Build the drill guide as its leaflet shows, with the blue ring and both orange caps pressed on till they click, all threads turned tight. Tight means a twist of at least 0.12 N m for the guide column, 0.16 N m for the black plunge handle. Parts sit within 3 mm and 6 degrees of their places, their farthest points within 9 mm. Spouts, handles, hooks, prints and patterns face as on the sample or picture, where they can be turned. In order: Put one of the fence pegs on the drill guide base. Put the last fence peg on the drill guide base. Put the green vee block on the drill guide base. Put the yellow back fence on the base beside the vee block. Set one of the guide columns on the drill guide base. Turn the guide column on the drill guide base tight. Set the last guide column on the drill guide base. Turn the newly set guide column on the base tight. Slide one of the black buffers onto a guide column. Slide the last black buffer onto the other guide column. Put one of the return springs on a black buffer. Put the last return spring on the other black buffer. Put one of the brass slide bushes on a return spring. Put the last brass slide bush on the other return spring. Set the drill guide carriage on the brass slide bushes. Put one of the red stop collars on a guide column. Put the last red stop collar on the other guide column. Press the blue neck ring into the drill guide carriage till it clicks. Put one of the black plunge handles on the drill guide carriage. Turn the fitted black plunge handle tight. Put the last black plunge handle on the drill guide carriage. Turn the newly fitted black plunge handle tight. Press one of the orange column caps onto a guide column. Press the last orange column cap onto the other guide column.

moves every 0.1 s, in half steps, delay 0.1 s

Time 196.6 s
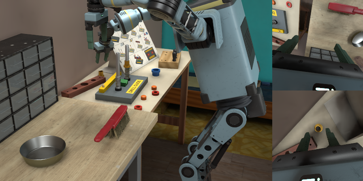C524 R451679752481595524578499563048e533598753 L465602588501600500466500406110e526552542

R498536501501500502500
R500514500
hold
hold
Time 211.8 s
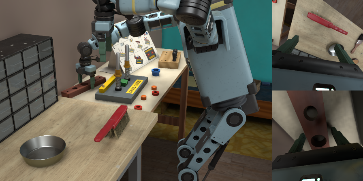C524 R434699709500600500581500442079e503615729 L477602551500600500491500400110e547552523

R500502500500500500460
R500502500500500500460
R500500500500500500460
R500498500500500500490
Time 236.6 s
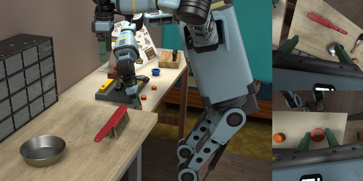C524 R508699642531595497490500401044e500602706 L477602551500600500491500400110e547552523

R500500500500500500497
hold
R500500500500500500497
hold
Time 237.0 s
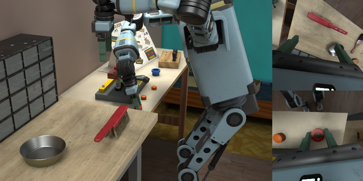C524 R508699642531595497490500401039e500602706 L477602551500600500491500400110e547552523

R500500500500500500497
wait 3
R502474500500502500500
R502446500500504500500
R500420500500508500500
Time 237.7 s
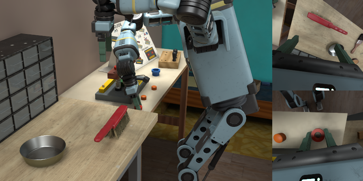C524 R508697642531595497489500401038e500600707 L477602551500600500491500400110e547552523

R500406500500512500500e501432522
R499396504500512500500e504424526
R499394506500512498500e508426529
R500398512500512498500
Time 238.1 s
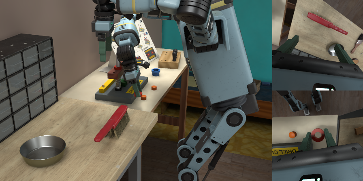C524 R508675643530595494481500402038e501583713 L477602551501600500491500400110e547552523

R497396519500512500500
R496402531500512500500
R492404540500512498500
R489412552500514498500e525448563
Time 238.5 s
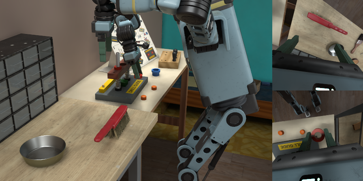C524 R507655647529595491473499404038e503572721 L477602551501600500491500400110e547552523

R487422563500514500500e532450568
R485434575500512500500
R482446585502512498500
R479462594502512498500
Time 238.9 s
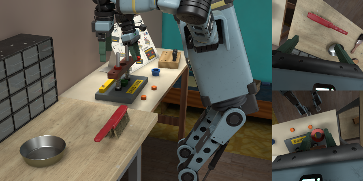C524 R504637662528595488462499407038e512562741 L477602551500600500491500400110e547551523

R478474598500512500500e542492583
R478486600500512500500
R481492602500512500500
R479496602502512500500
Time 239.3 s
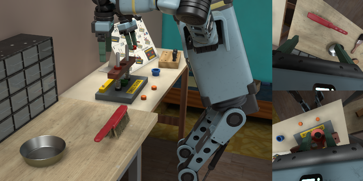C524 R500632681528595485455499411038e519561755 L477602551501600500491500400110e547552523

R479500602502512500500e546512564
R478502600500512500500e547514560
R478506598500512500500e544516552
R482516585502512500500
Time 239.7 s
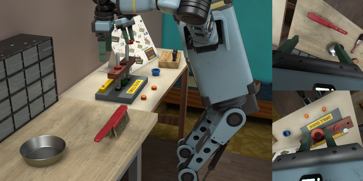C524 R495632705526595482446499416038e531566773 L477602551500600500491500400110e547552523

R487520563502508500500
R491516534
R496506511500502500500
R500500500
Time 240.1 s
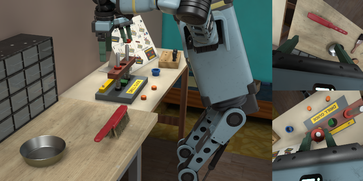C524 R493635716525595482442500419038e535569777 L477602551500600500491500400110e547552523

hold
hold
hold
R498510500502500500496
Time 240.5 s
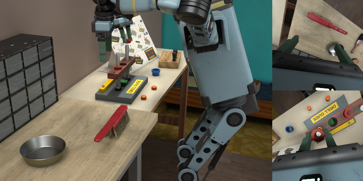C524 R493635717525595481441500419038e535569778 L477602551500600500491500400110e547552523

R498520500502500500509
R498524500
R500522500
R500526498498500498500
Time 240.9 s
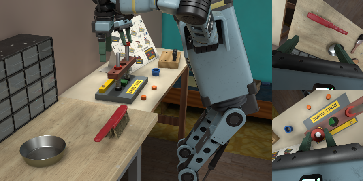C524 R492639717525595482441501419039e534570777 L477602551500600500491500400110e547552523

R500532500495500493500
R500532500487500484500
R498526500482500476500
R498524500480500475500
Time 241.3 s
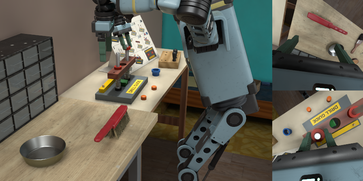C524 R493645716533591476441500419039e532574777 L477602551500600500491500400110e547552523

R500524500480500475500e478532491
R500526500482500476500e480526489
R500528500487500484500e482528490
R498538498497500496500
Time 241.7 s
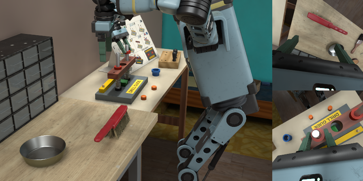C524 R492651716549580464441500419038e527582776 L477601551500600500491500400110e547552523

R500550500505500505500
R500540500505500507500
R500528500
R500514500
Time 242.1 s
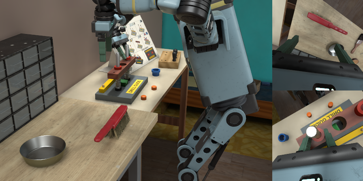C524 R492660716547581466441500419038e526586775 L477602551500600500491500400110e547552523

hold
hold
R500502500500500500512
hold
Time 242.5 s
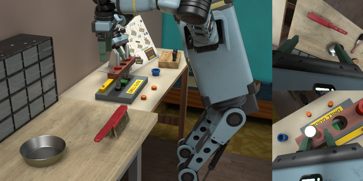C524 R492660716547581466441500419040e526587775 L477602551500600500491500400110e547552523

hold
hold
R495490507
R482470515
R479442519502494502500e499470494
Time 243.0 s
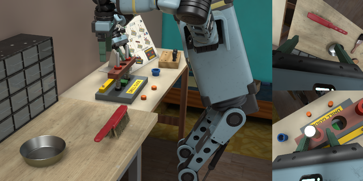C524 R492660717548581466441500419050e526586775 L477602551500600500491500400110e547552523

R485420518505482505500e501458492
R496410525506470511500e510452497
R506408540506462513500e519452503
R518428564506460513500e533462519
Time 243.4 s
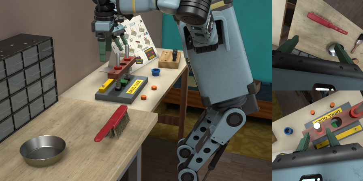C524 R489644721547584474452500413050e527579774 L477601551500600500491500400110e547552523

R529458587506460515500e550480535
R546484592506460515505e566496549
R565498583504460516500e579506555
R579502569502460514512
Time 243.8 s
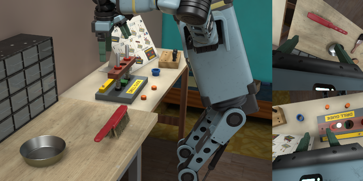C524 R495634738543590491480500402052e537574781 L477602551500600500491500400110e547552523

R587500558502458514500
R592506551500460516507
R594516545498460516500
R586536538498460514504
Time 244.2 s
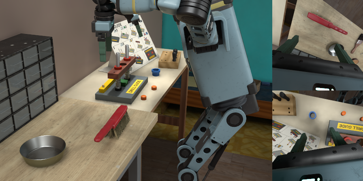C524 R513634751532595503510500400071e558579793 L477602551500600500491500400110e547552523

R573558532498460512500
R558580526496460513500
R541592518494460513500
R528600512492460513500
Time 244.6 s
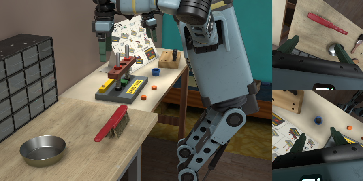C524 R530649758518598509543500410075e585597799 L477602551500600500491500400110e547552523

R520604509492460513500
R513606506492460513500
R507606503490460512500e528502498
R502598502489462510500e510492501
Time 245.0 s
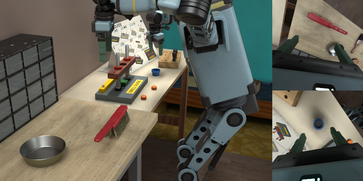C524 R534668760507600506565500424075e594602798 L477602551500600500491500400110e547552523

R500582500491468509500e496490503
R500556498495480507500
R500524498497492505500
hold
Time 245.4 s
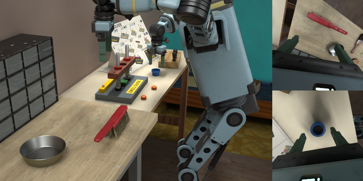C524 R535686760501600501581500441075e594601798 L477602551500600500491500400110e547552523

R500500500500500500500
hold
hold
R498514498
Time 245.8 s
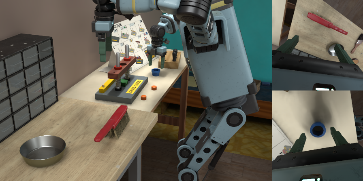C524 R535686760500600500581500442075e594601798 L477602551500600500491500400110e547552523

R497528496
R499534496
R500530498
R500518500
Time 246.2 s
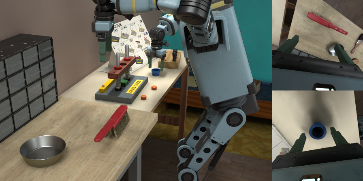C524 R534691759500600500581500441075e590601798 L477602551500600500491500400110e547552523

R500506500
hold
R500500500500500500460
R500500500500500500460
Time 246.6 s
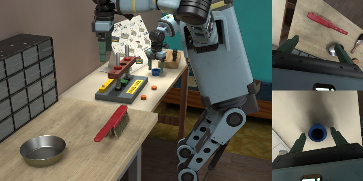C524 R534694759500600500581500441075e588601799 L477602551500600500491500400110e547552523

R500500500500500500460
R500500500500500500460
R500500500500500500490
R500500500500500500490
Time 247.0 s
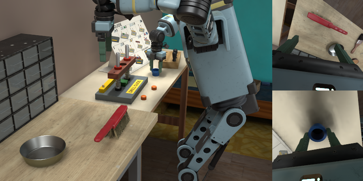C524 R534694759500600500581500441052e588601799 L477602551500600500491500400110e547552523

R500500500500500500490
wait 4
R500474500500496500500
R500446500500494500500
R502420500500490500500
R500404500500486500500
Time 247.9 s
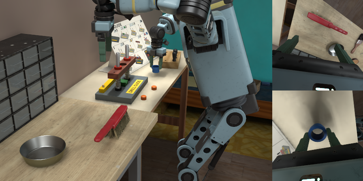C524 R534683759500600500584500445052e594600798 L477602551500600500491500400110e547552523

R500396498500484500500
R497396496500484498500
R495396495500484498500
R493396491500484500500
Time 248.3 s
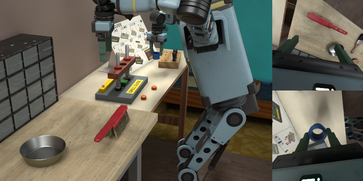C524 R534664759500600500589500454052e600600797 L477602551500600500491500400110e547552523

R487398484500484500500
R482400476500484498500
R473404468500484498500
R466410459500484500500
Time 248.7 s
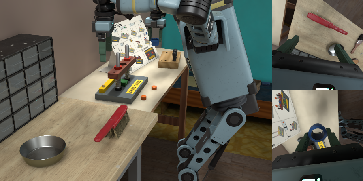C524 R531642755500600500594500465052e595598798 L477602551500600500491500400110e547552523

R458420448500484500500
R451434439500484500500
R443450430500484500500e390450484 Le500500500
R440464424498484500500
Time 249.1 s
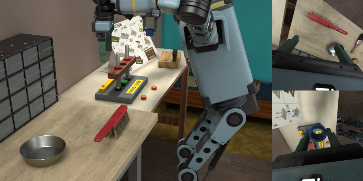C524 R521626744500600501597500476052e575591798 L477602551500600500491500400110e547552523

R438476420498484500500
R435490419500484500500
R433502419500484500500
R433512419498484500500e407476447
